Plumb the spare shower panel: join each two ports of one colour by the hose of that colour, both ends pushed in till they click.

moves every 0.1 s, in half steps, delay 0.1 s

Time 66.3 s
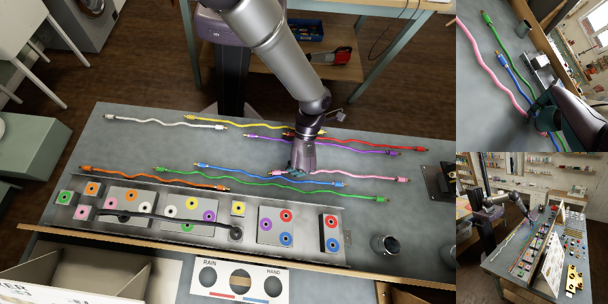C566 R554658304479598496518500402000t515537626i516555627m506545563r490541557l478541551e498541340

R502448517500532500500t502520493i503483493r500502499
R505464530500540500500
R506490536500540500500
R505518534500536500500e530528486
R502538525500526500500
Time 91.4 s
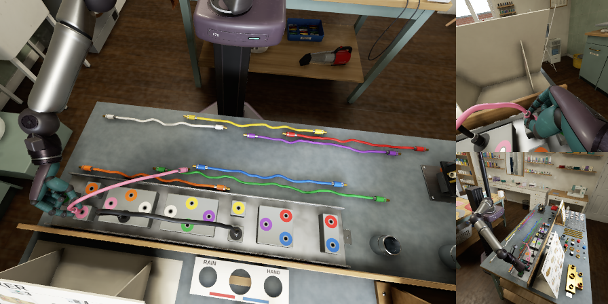C566 R398644270556570455437500422002t514534624i516558625m506546563r490543555l478542550e421574389

Rt506525490i504478491m500500499
Rt507517495i502486495
R502496500t507516495
hold
Rt506521492i503482492m500500501
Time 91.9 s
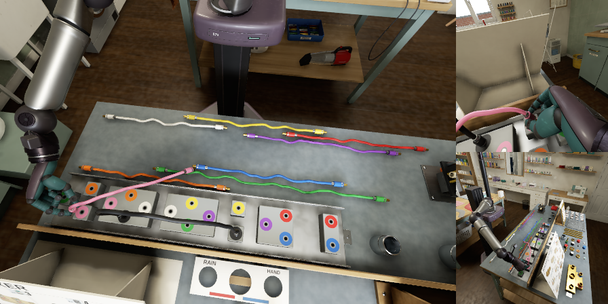C566 R398642270556570455437500422003t513534624i516559625m506546562r490543555l478542550e421572389

Rt507524490i504479490
Rt507528488i505475488
Rt508531486i506473487
Rt508534483i506470484
R503498503497500495500t509535482i507468483
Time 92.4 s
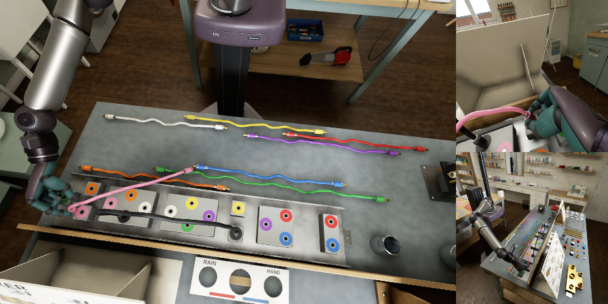C566 R398642270556570455437500422003t513534624i516558625m506546563r490543555l478542550e421572389

R505498503492500490500
R505498505486500482500
R505498505482500479500
R505498505484502480500
R507498506487500485500
